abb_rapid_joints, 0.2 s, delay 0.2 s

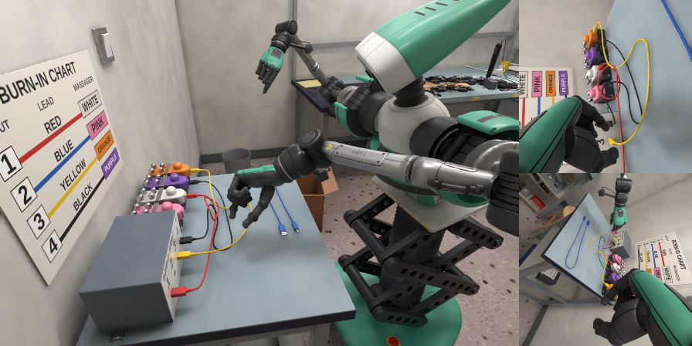R joints 148 104 -81 115 121 -96 -53, 376 -400 242, 40 -14 -90, 34 94 1, 11, tips 15 28 124, 15 66 126, 7 43 74, -10 40 66, -21 39 59. L joints 139 50 -114 126 52 -55 19, 576 108 96, 60 36 -71, -52 86 0, 15, tips 15 -25 124, 15 -68 126, 6 -43 74, -10 -40 66, -21 -39 59. Torso joints 121. Base. Camera 637 606 489, -19 -85 -49, -97 24 -4
T_ROB_R: MoveAbsJ [148.2,103.9,-81.2,115.1,121.2,-95.8,-53.5], vmax, fine, tool0;
T_ROB_R: g_MoveTo 11.2;
T_ROB_R: Set_thumb [14.8,28.1,124.2];
T_ROB_R: Set_index [15.4,65.8,125.6];
T_ROB_R: Set_middle [6.6,42.9,73.7];
T_ROB_R: Set_ring [-9.8,40.2,65.8];
T_ROB_R: Set_little [-21.2,39.4,59.5];
T_ROB_L: MoveAbsJ [139.0,50.0,-114.3,126.1,52.1,-54.8,18.9], vmax, fine, tool0;
T_ROB_L: g_MoveTo 15.4;
T_ROB_L: Set_thumb [14.7,-25.2,124.3];
T_ROB_L: Set_index [15.4,-68.1,125.7];
T_ROB_L: Set_middle [6.3,-43.1,73.6];
T_ROB_L: Set_ring [-10.0,-39.9,66.0];
T_ROB_L: Set_little [-21.1,-39.3,59.4];
Set_torso [120.5];
Set_base [0.0,0.0,0.0];

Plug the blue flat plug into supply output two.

T_ROB_R: MoveAbsJ [148.3,103.8,-81.0,115.0,121.3,-96.0,-53.4], vmax, fine, tool0;
T_ROB_R: g_MoveTo 10.6;
T_ROB_R: Set_thumb [14.9,28.0,123.9];
T_ROB_R: Set_index [15.3,65.5,125.6];
T_ROB_R: Set_middle [6.6,43.0,73.9];
T_ROB_R: Set_ring [-9.9,40.3,65.8];
T_ROB_R: Set_little [-20.9,39.4,59.5];
T_ROB_L: MoveAbsJ [139.8,31.7,-109.6,127.6,56.8,-86.2,48.9], vmax, fine, tool0;
T_ROB_L: g_MoveTo 14.9;
T_ROB_L: Set_thumb [14.9,-25.5,125.0];
T_ROB_L: Set_index [15.5,-68.1,125.9];
T_ROB_L: Set_middle [6.2,-43.2,73.8];
T_ROB_L: Set_ring [-10.0,-39.8,66.0];
T_ROB_L: Set_little [-20.8,-39.3,59.5];
Set_torso [119.4];
Set_base [-0.1,0.0,0.0];
